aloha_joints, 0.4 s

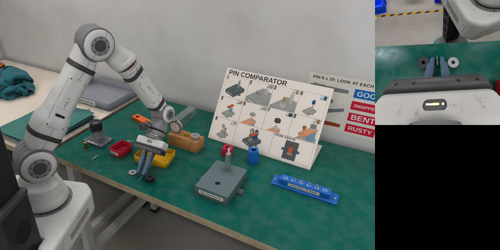R joints 45 30 119 -20 72 -14, 232 -278 27, -66 20 -72, 30 95 0, 13. Torso joints 391. Camera -673 -610 746, 86 16 -49, 18 -98 0
[0.791, 0.529, 2.079, -0.351, 1.257, -0.252, 0.12, 0.391]

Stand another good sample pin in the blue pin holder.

[0.790, 0.557, 2.081, -0.355, 1.228, -0.242, 0.12, 0.391]
